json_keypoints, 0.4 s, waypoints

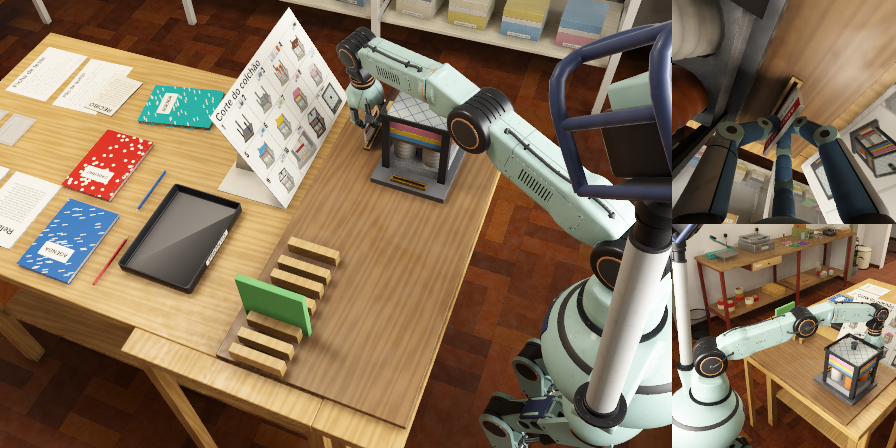R 677 -152 75, -1 -12 -99, 97 24 -4, 1, tips 0 -13 146, 5 3 146, -6 3 146. Base. Camera -40 807 1257, 40 -44 -80, -79 -61 -6
{"arm": {"points": [677.9, -137.5, 194.1, 666.8, -154.9, 75.4, 687.2, -149.9, 74.6], "thumb": [0.0, -13.2, 145.9], "index": [5.1, 2.8, 146.0], "middle": [-6.0, 2.9, 145.9]}, "base": [0.0, 0.0, 0.000]}

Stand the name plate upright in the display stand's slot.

{"arm": {"points": [672.1, -82.1, 217.8, 663.7, -102.2, 99.4, 683.7, -102.8, 99.8], "thumb": [0.0, -0.9, 139.8], "index": [-11.4, -6.7, 134.5], "middle": [8.8, -5.1, 135.4]}, "base": [-0.2, -0.1, 0.000]}
